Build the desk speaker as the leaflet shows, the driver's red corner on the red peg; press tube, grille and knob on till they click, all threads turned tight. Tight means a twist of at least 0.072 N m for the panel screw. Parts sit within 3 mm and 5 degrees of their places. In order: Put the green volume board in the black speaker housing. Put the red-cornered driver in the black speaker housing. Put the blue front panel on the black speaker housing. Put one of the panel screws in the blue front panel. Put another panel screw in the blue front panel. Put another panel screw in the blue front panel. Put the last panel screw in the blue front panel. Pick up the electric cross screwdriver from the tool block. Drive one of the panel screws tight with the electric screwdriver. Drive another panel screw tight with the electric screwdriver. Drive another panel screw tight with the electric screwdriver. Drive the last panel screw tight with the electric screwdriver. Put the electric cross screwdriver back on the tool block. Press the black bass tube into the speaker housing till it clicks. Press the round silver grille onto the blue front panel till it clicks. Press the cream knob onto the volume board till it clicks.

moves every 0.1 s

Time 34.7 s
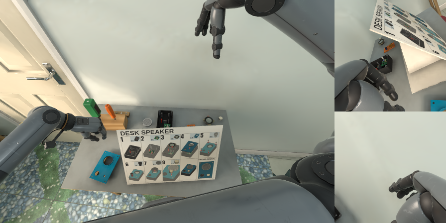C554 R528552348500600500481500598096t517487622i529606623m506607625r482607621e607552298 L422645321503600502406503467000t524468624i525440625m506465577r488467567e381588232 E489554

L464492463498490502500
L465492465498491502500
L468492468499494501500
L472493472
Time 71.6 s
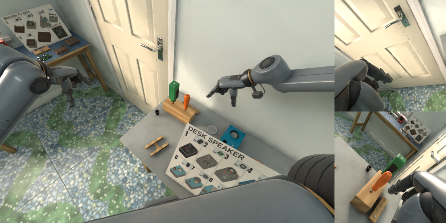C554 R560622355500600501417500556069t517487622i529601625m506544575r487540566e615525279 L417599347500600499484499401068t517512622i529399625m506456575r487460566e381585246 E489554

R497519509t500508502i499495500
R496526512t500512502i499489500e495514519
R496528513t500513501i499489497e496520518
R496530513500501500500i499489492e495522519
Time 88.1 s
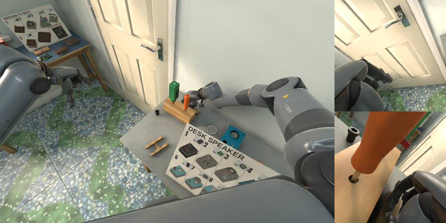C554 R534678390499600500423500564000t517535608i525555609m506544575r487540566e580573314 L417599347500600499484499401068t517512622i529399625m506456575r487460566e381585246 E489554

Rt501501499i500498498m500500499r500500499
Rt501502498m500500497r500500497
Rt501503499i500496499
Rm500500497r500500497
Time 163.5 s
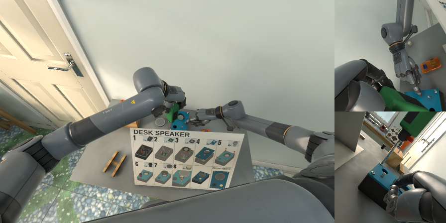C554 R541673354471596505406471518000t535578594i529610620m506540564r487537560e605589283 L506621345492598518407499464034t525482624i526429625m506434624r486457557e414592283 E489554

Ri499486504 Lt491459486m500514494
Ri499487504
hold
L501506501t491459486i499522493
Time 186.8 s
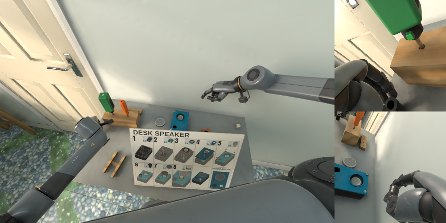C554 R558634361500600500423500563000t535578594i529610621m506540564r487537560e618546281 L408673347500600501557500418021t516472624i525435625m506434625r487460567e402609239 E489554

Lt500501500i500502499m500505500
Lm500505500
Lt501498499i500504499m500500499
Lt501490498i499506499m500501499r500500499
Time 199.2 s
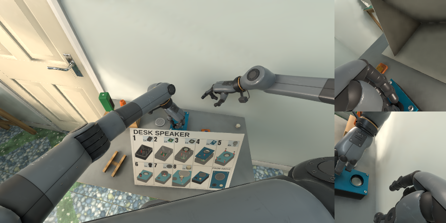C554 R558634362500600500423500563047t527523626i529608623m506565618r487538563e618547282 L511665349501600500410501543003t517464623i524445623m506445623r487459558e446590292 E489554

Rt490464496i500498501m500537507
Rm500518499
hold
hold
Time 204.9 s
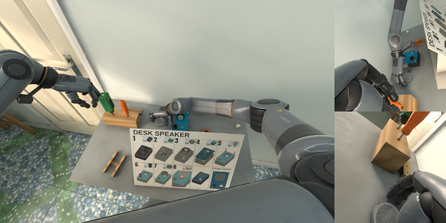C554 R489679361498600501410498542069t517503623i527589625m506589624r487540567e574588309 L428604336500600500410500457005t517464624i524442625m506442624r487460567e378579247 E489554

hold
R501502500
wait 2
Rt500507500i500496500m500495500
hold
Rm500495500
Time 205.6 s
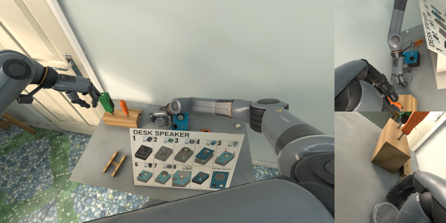C554 R489679361498600500410498543064t517505623i527586625m506585624r487540567e573588309 L428604336500600500410500457005t517464624i524442625m506442624r487460567e378579247 E489554

Rt500507500i500496499m500495500
R499501500m500495500
Ri500495500m500495500
Rt500507500i499495500m500495500
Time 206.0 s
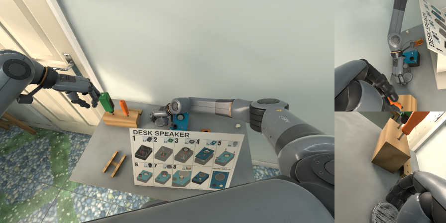C554 R489679361498600500410498543057t517507623i527581624m506580625r487540567e573587309 L428604336500600500410500457005t517464624i524442625m506442624r487460567e378579247 E489554

Ri499495500m500495500
Rt500502500i500495500m500501500
Ri500496500
Rt500506500i500499500m500497499
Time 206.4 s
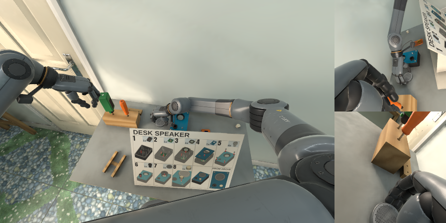C554 R489679361498600501410498543055t517507623i526576625m506579625r487540567e573588309 L428604336500600500410500457005t517464624i524442625m506442624r487460567e378579247 E489554

Rt501511500i500499500m500495499r500500497
Rt501512500i500498500m500495499
Rr500500497
Ri500497500r500500497
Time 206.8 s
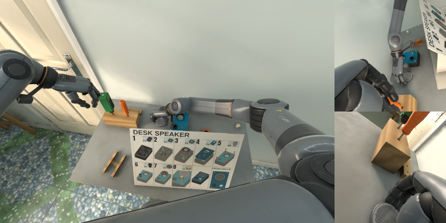C554 R489679361498600501410498543053t517508623i526577625m506578624r487540563e573588309 L428604336500600500410500457005t517464624i524442625m506442624r487460567e378579247 E489554

Rr500500497
Rr500500497
R500495500
R500482500500499500500r500501497
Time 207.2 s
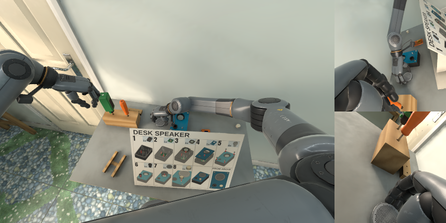C554 R489677361498600501409498542052t517509623i526577625m506578624r487540560e574587309 L428604336500600500410500457005t517464624i524442625m506442624r487460567e378579247 E489554

R503469501500496500500
R508460501500493500500
R518460501500492500500m500495499r500501499
R530466503500491500500
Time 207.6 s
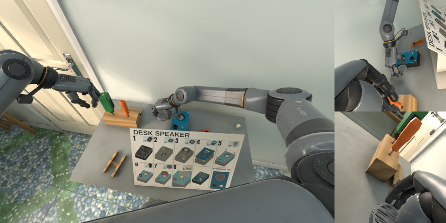C554 R494662362499600501406498533052t517509623i526577625m506578624r487542557e582578311 L428604336500600500410500457005t517464624i524442625m506442624r487460567e378579247 E489554

R539476503499490500500
R543486504499490500500
R542494504499492500500
R538500503500493500500
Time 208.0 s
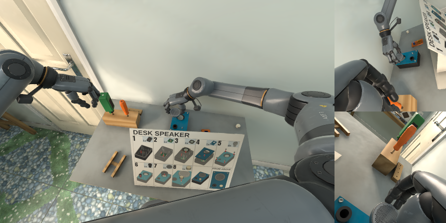C554 R512656363498600500402498521052t517509623i526577625m506578624r487542557e593576305 L428604336500600500410500457005t517464624i524442625m506442624r487460567e378579247 E489554

R527505502500495500500
R516511501
R507512501
hold
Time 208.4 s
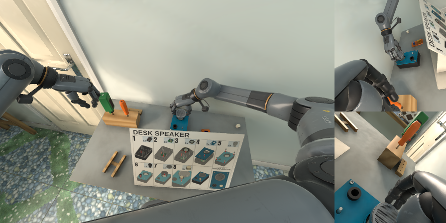C554 R518660363498600500402498518052t517509623i526577625m506578624r487542557e595578302 L428604336500600500410500457005t517464624i524442625m506442624r487460567e378579247 E489554

hold
R500500499
hold
hold
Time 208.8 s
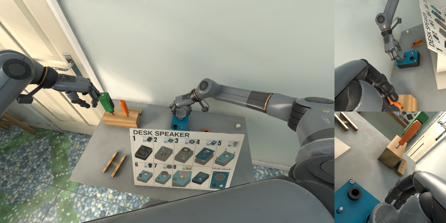C554 R518660363498600500402498518052t517509623i526577625m506578624r487542557e595578302 L428604336500600500410500457005t517464624i524442625m506442624r487460567e378579247 E489554

R500505500
R501509499499500500500
R501511498
R501510499
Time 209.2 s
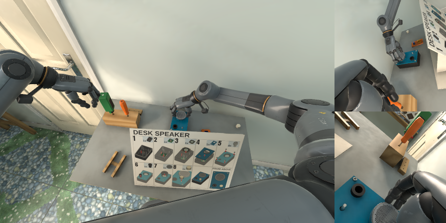C554 R518664363498600499402498518052t517509623i526577625m506578624r487542557e594580302 L428604336500600500410500457005t517464624i524442625m506442624r487460567e378579247 E489554

R500508499
R500506500
hold
R500501500
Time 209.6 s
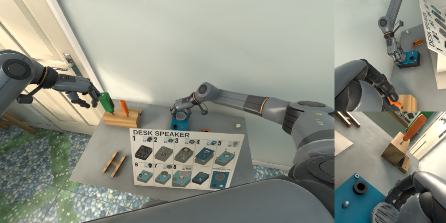C554 R518666363498600499402498518052t517509623i526577625m506578624r487542557e593581301 L428604336500600500410500457005t517464624i524442625m506442624r487460567e378579247 E489554

hold
hold
Rt500505500i500498500m500498500
Rt500499500i500499500m500499500
Ri500501500m500501500
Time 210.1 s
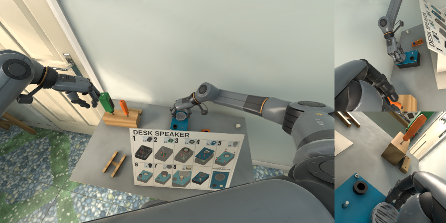C554 R518666363498600499402498518053t517508623i526577625m506578625r487542557e593581301 L428604336500600500410500457005t517464624i524442625m506442624r487460567e378579247 E489554

Rt500499500i500502500m500502500
Rt500498500i500503500m500502500
Rt500497500i500503500m500503500
Rt500498500i500504500m500504500r500500501
Rt500501500i500505500m500504500r500499505
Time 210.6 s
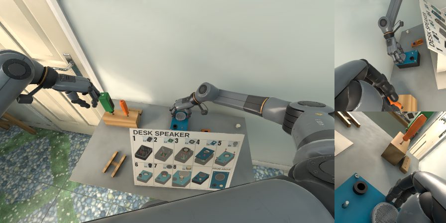C554 R518666363498600499402498518060t517505623i527581625m506582625r487542557e593581301 L428604336500600500410500457005t517464624i524442625m506442624r487460567e378579247 E489554

R500498500t500503500r500498506
R500497500r500499506
R500495500t500502500r500500504
R500493500r500500503
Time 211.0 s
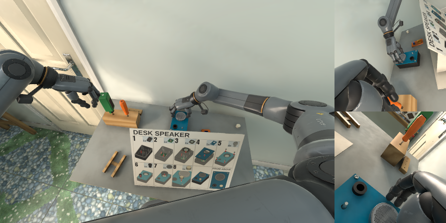C554 R518665363498600499402498518061t517508623i527585625m506585625r487540565e593581301 L428604336500600500410500457005t517464624i524442625m506442624r487460567e378579247 E489554

R500493500
R500494499
hold
R500498500
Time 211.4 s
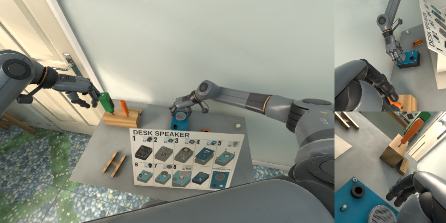C554 R518663363498600499402498518060t517508623i527585625m506585625r487540566e594579302 L428604336500600500410500457005t517464624i524442625m506442624r487460567e378579247 E489554

hold
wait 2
Rt500506500i500496500m500494500
R501500500501500499500t500512500i499490500m500489500
Rt500512500i499489500m500488500
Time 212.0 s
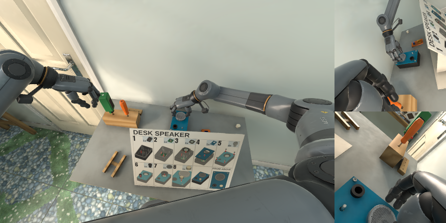C554 R518662363499600500402499518045t517516624i526578625m506577625r487540566e594579302 L428604336500600500410500457005t517464624i524442625m506442624r487460567e378579247 E489554

R502500500t500511500i499488500m500489500
Rt500508500i499494500m500495500
Rt500502500i500495500m500496500
Rm500499500
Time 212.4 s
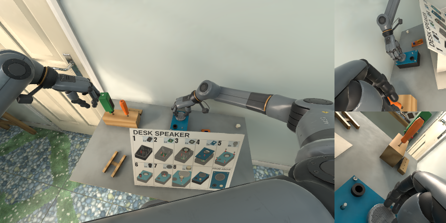C554 R519662363499600500402499518029t517524624i526569625m506569625r487540566e595579301 L428604336500600500410500457005t517464624i524442625m506442624r487460567e378579247 E489554

Rt500505499i500495499m500496499
Rt500502500i500500499m500499500
Ri500501500
Rm500501500
Rm500501500
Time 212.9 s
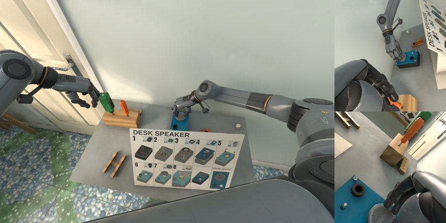C554 R519662363499600500402499518026t517525624i525568625m506568624r487540566e595579301 L428604336500600500410500457005t517464624i524442625m506442624r487460567e378579247 E489554

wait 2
R500501500
R500504500
R500506500
R500507500
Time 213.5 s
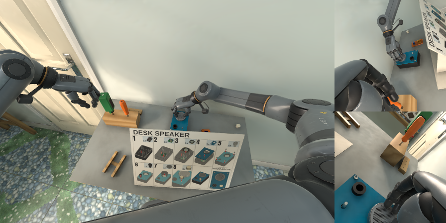C554 R519664363499600500402499518026t517525624i525568625m506568624r487540566e594580302 L428604336500600500410500457005t517464624i524442625m506442624r487460567e378579247 E489554

R500508500
R500509500
R501510500t500501500
R501511500
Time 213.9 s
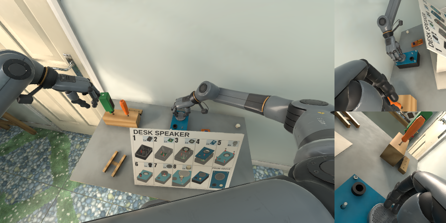C554 R519664364499600500402499518027t517524624i525567625m506568624r487540566e594580303 L428604336500600500410500457005t517464624i524442625m506442624r487460567e378579248 E489554

Rt500502500 L500501502
R501511499
R501512499t500502500
Ri500501500
Rt500503500
hold
Ri500501500
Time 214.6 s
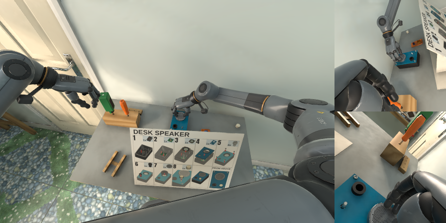C554 R519664364500600500402500518027t517525624i525568624m506568624r487540566e593580303 L428604336500600500410500457005t517464624i524442625m506442624r487460567e378579248 E489554

hold
Rt500503500
R501509499t500501500i500504500m500503500
R501506499t499500500
R501500499t500499500i500504501
R500493499i500503501
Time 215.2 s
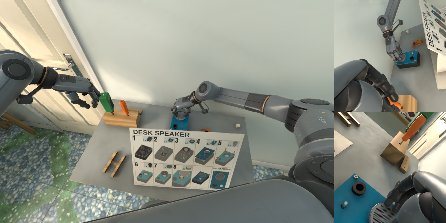C554 R519664363500600500402500518029t517525623i526572625m506571625r487540566e594579302 L428604336500600500410500457005t517464624i524442625m506442624r487460567e378579247 E489554

R504485499t500498500i500500501
R511478498i500498500
R524480497500501500500
R539489495500502500500
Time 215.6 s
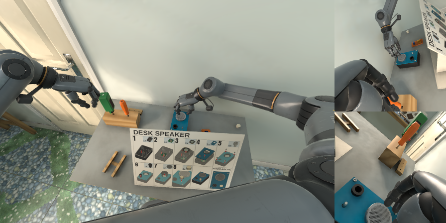C554 R524656362500600500402500518031t517524623i526571625m506571625r487540566e600574300 L428604336500600500410500457005t517464624i524442625m506442624r487460567e378579247 E489554

R549497494499503500500
R552502494499503500500
R552503494500503500500
R552504493500503500500
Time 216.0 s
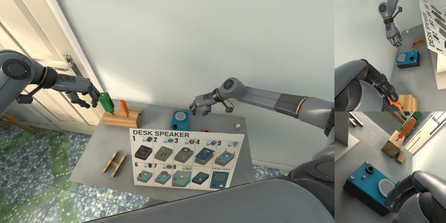C554 R545656359499600500403499523031t517524623i526571625m506571625r487540566e609570290 L428604336500600500410500457005t517464624i524442625m506442624r487460567e378579247 E489554

R551503493500503500500
R551503494500503499500
R551504494500503499500
R551504494499503500500
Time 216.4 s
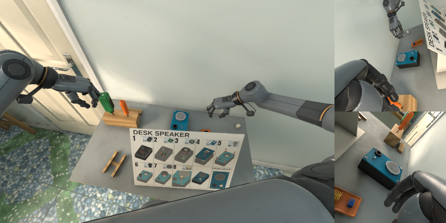C554 R567657356500600500404500527031t517524623i526571625m506571625r487540566e615567281 L428604336500600500410500457005t517464624i524442625m506442624r487460567e378579247 E489554

R551503494499504500500
R552503494500504499500
R551506493500503499500
R549509494500503500500
